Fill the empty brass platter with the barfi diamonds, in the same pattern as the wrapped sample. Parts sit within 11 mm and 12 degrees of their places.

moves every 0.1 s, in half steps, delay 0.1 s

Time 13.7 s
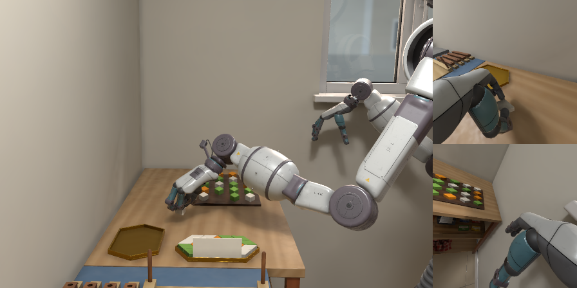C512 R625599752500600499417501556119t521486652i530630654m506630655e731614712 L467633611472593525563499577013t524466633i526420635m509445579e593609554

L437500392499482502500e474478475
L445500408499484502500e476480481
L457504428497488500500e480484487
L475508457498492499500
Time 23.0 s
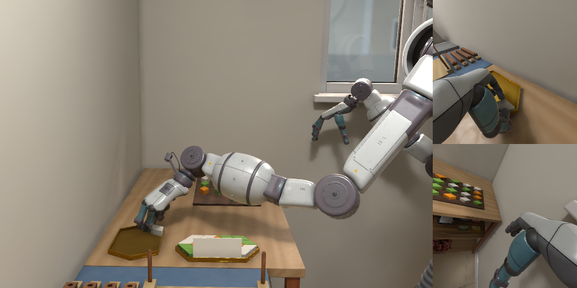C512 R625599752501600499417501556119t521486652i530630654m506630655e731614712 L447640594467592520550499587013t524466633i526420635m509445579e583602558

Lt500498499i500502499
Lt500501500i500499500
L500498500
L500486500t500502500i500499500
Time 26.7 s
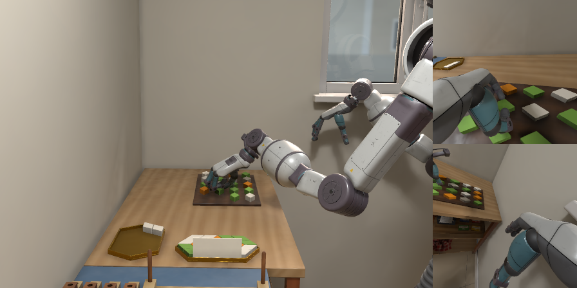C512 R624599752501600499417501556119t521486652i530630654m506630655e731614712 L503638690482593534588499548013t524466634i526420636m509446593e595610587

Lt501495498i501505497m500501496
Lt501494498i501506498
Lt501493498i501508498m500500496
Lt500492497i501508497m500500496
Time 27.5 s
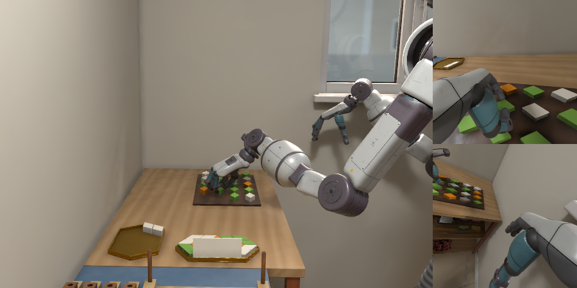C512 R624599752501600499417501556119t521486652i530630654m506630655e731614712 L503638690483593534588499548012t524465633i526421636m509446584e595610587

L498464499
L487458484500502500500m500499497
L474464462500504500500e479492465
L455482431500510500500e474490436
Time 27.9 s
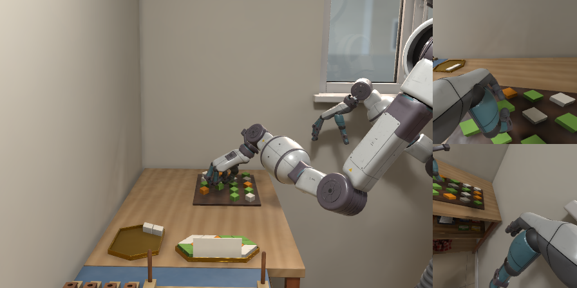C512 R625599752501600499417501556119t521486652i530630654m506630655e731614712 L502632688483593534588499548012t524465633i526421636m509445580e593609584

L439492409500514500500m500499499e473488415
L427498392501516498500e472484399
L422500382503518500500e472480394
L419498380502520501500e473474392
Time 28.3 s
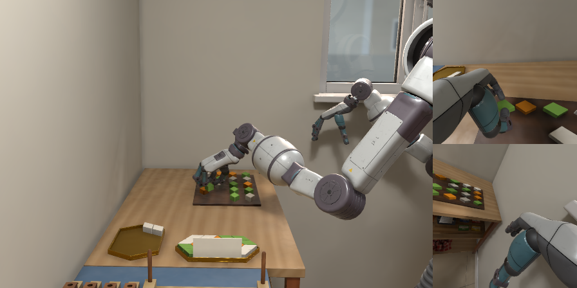C512 R624599752501600499417501556119t521486652i530630654m506630655e731614712 L487630666487592536593499537012t524465633i526421636m509444579e587606566

L419500377500520500500e475468396
L419500377500518500500e476462402
L419500377502518501500e475458406
L419500380502518501500e475454412
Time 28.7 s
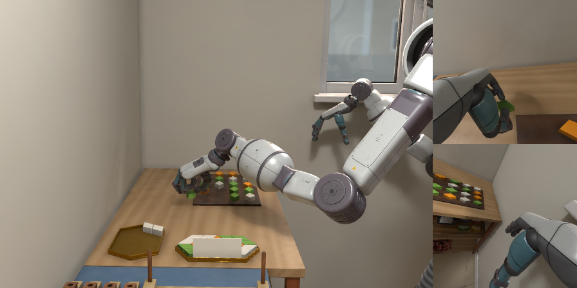C512 R624599752500600499417501556119t521486652i530630654m506630655e731614712 L473630645491593537596499526012t524465633i526421636m509444579e582599546

L419500377502518501500
L417498379502518501500
L419500377500518500500
L419500380500518500500
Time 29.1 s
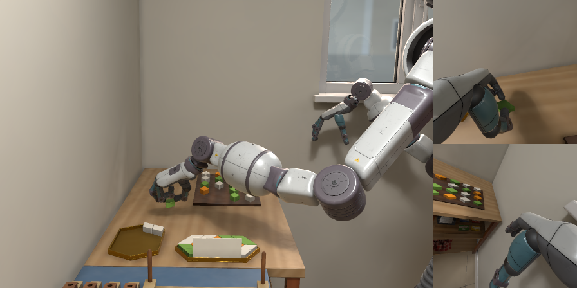C512 R625599752500600499417501556119t521486652i530630654m506630655e731615712 L455630618496593538599499512012t524465633i526421636m509444579e577589532

L422502382502518501500
L433512401502514501500
L448522421502510501500
L467522451500508500500
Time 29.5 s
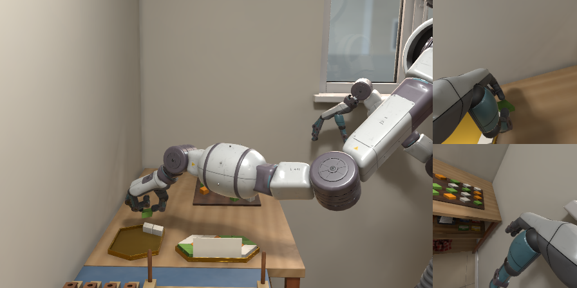C512 R624599752501600499417501556119t521486652i530630654m506630655e731614712 L442631599500592538600499502012t524465633i526421636m509444579e572581527

L483514474
L493504492
hold
hold
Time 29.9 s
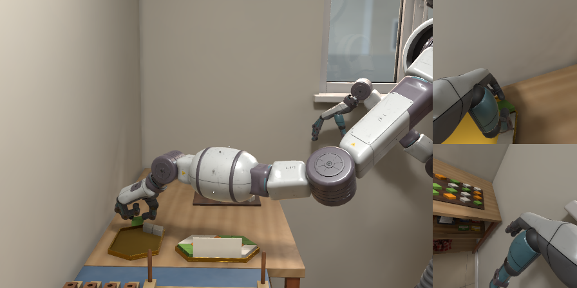C512 R624599752501600499417501556119t521486652i530630654m506630655e731614712 L439634594501592538600499499012t524465633i526421636m509444579e571580527

hold
hold
L498502499500502500500
L496506499499504502500
L496514499
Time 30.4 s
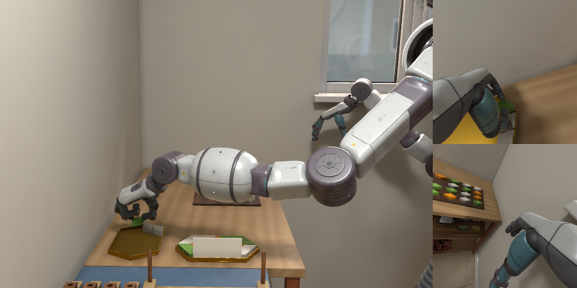C512 R624599752501600499417501556119t521486652i530630654m506630655e731614712 L439634594501592538600500498012t524465633i526421636m509444579e570579527

L500522500
L503520502
L505512507
hold
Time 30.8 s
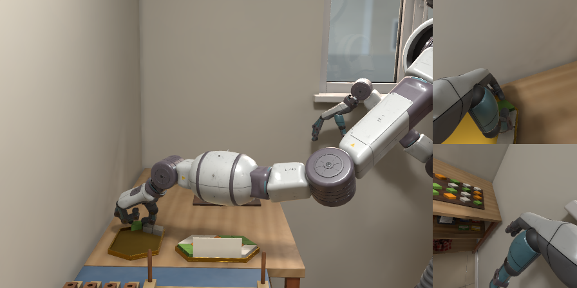C512 R624599752501600499417501556119t521486652i530630654m506630655e731614712 L439638595501593538600500497012t524465633i526421636m509444579e571581528

hold
hold
L500502500t500495498i501507497
Lt500498499i500502499
Lt500501500i500499500
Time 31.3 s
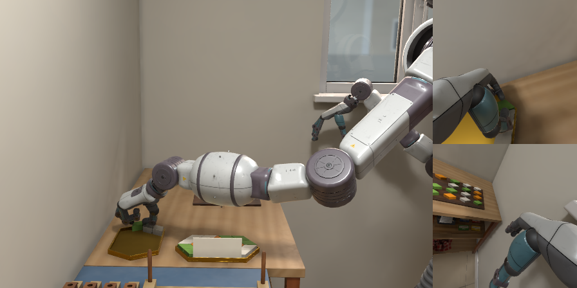C512 R624599752501600499417501556119t521486652i530630654m506630655e731614712 L439638595501593538600500497012t524465633i526421636m509444579e571581529

L500496500
L500484500t500502500i500499500
L502474504t500502500i499497500m500501502
L511472521500504500500t500504500i499494499m500501507
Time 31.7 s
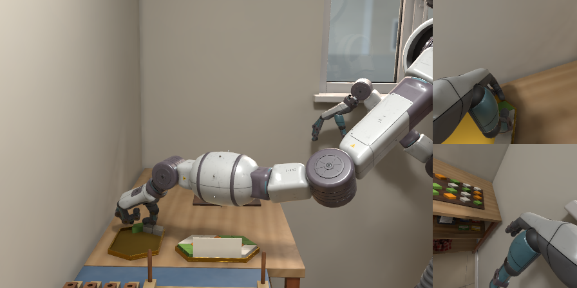C512 R624599752501600499417501556119t521486652i530630654m506630655e731614712 L439636595501593538600500497014t524467633i526420636m509444579e571580528

L522478546501508498500t500503500m500502509e500496497
L541488578501512498500t501501500m500501509
L552494602500516500500m500500506
L564502622500518500500t500499500m500499504
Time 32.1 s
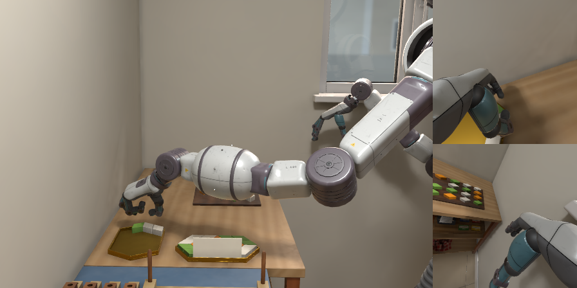C512 R624599752501600499417501556119t521486652i530630654m506630655e731614712 L447633609504593538599500490019t524469633i525414635m509446590e571582529

L567500632500520500500
L570498637501522498500
L570498637501522498500m500500501
L569500636501522498500
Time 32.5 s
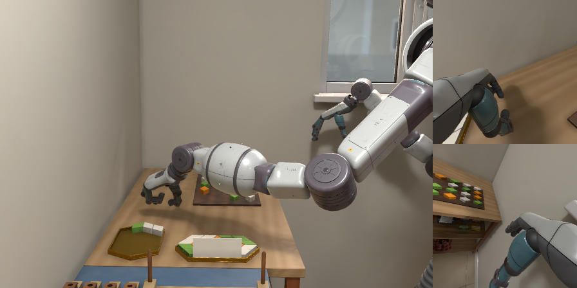C512 R625599752501600500417501556119t521486652i530630654m506630655e731614712 L459633633509593537597500477019t524469633i525414635m509446592e572587538

L569500636501522498500
L570500637501522498500e494514562
L569498636502520501500
L568498633502520501500
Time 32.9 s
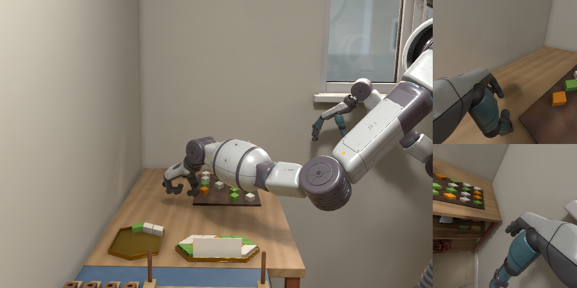C512 R624599752501600500417501556119t521486652i530630654m506630655e731614712 L474633661514592535593500463019t524469633i525414635m509446593e571590551

L566502626501520498500
L555508607501518498500
L542516582500514500500
L527516549
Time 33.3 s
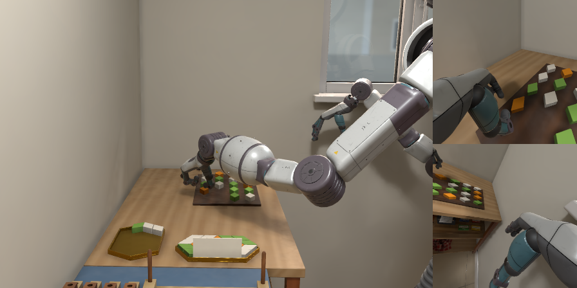C512 R625599752501600500417501556119t521486652i530630654m506630655e731614712 L487634685519592534587500451019t524469633i525414635m509446593e571593565

L515510527
hold
L502502501503502500500
hold
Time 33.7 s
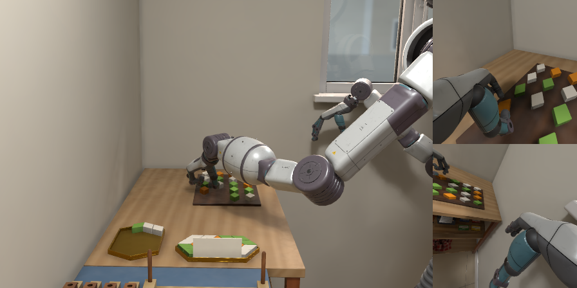C512 R624599752501600500417501556119t521486652i530630654m506630655e731614712 L489635690519592533586500449019t524469633i525414635m509446593e572593567

L500502500500500500500
hold
hold
hold
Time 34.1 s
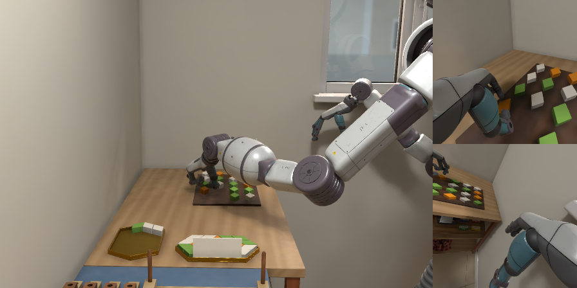C512 R625599752501600499417501556119t521486652i530630654m506630655e731614712 L489636690520592533586500449019t524469633i525414635m509446593e572594567

L499510502t500499500i500502500
L496518502497500500500t500495500i500505500
L498516503i501505500
L498504503i501505500
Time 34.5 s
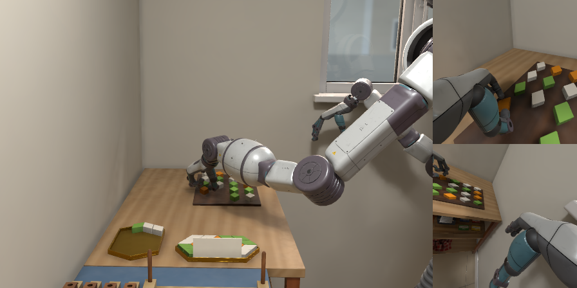C512 R624599752501600499417501556119t521486652i530630654m506630655e731614712 L489638690520593532586500449013t524465633i526418635m509446593e572594568

Li501505500
Lt500502499i500501499
Lt500498498i500503498m500500497
Lt501494497i501505497m500501496
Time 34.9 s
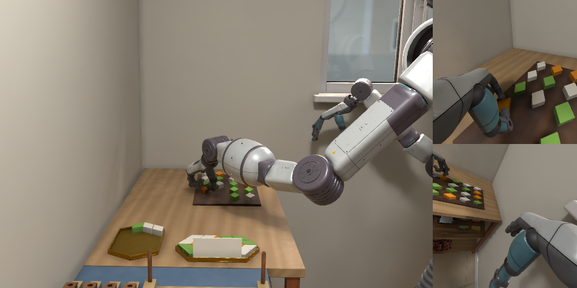C512 R625599752501600499417501556119t521486652i530630654m506630655e731614712 L489638690520593532586500449013t524466633i526420635m509446592e572594569

hold
Lt501493498i501508498m500500496
Lm500500496
Lt501493498m500500496
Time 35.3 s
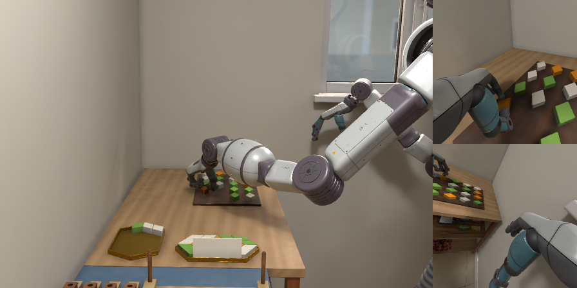C512 R624599752501600499417501556119t521486652i530630654m506630655e731614712 L489638690519593532586500449012t524465633i526421635m509446587e572594569

Lm500500496
L500498500
L500482500t500492497m500500496
L498464499500498500500
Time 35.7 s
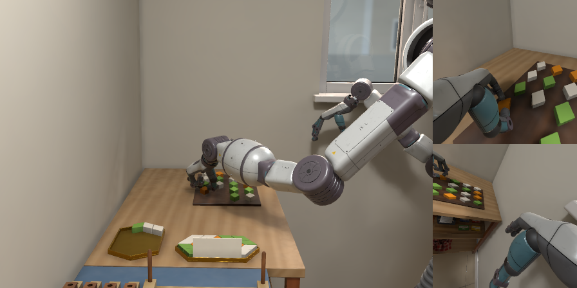C512 R624599752501600499417501556119t521486652i530630654m506630655e731614712 L489636690519593532586500449012t524465633i526421636m509446581e572594568

L492456481500492500500
L484466459500482500500t501492497m500499498
L471482426500470500500
L460492402498460499500e516508441
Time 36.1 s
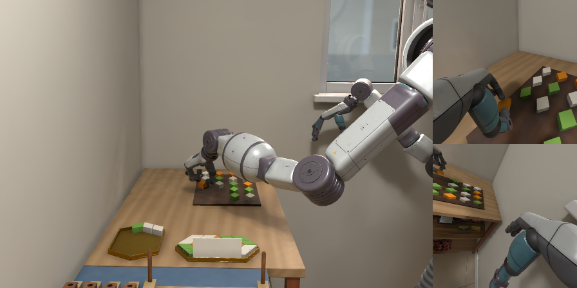C512 R625599752501600499417501556119t521486652i530630654m506630655e731614712 L485630683515593535592500460012t524465633i526421636m509445579e572594563

L452500383498450499500e522510436
L448500375500446500500
L448502372500444500500
L446502371499444502500
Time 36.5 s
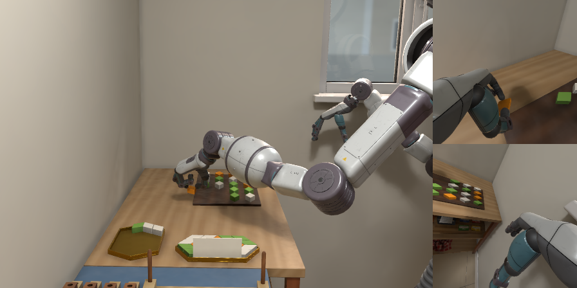C512 R624599752501600499417501556119t521486652i530630654m506630655e731614712 L475630658503592538600499495012t524465633i526421636m509445579e577596551

L445500373497444500500
L445502373497442500500e515506474
L446502371498442499500
L446502371497442500500
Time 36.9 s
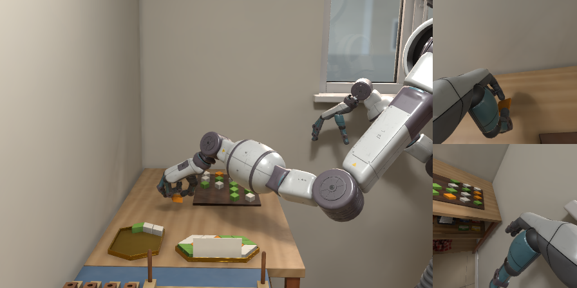C512 R625599752501600499417501556119t521486652i530630654m506630655e731614712 L463630632488592536594499534012t524465633i526421636m509445579e581598545

L445502373497444500500
L445502375497444500500e494496501
L445502375497444500500e486490504
L447502379497444500500e481488511
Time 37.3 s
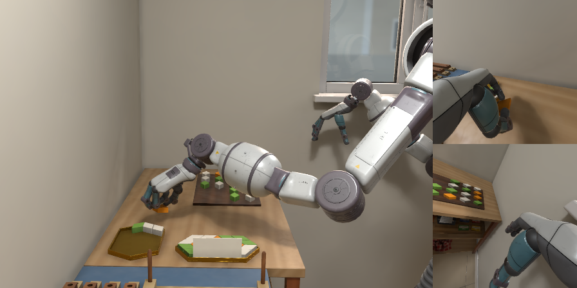C512 R625599752501600499417501556119t521486652i530630654m506630655e731614712 L451630606475592529574498568012t524465633i526421636m509445579e581597544

L455512398497452500500
L465522422497462500500
L477522451497476500500
L488514473497488500500
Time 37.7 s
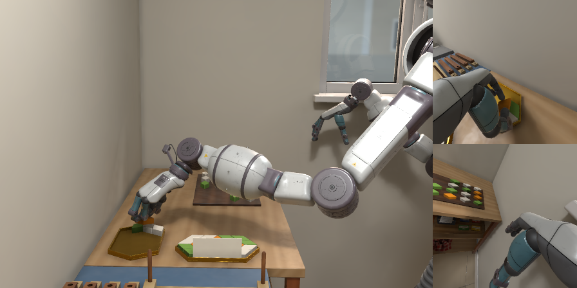C512 R624599752501600499417501556119t521486652i530630654m506630655e731614712 L443633588468592521553498585012t524465633i526421636m509445579e578596547

hold
L500502497500498500500
L500500500500498500500
hold
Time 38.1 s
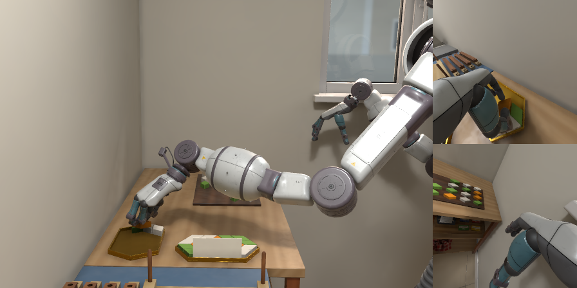C512 R625599752501600499417501556119t521486652i530630654m506630655e731614712 L443634587468593520551499586012t524465633i526421636m509445579e578596548

hold
L498504499
L498508499500498500500
L498516499
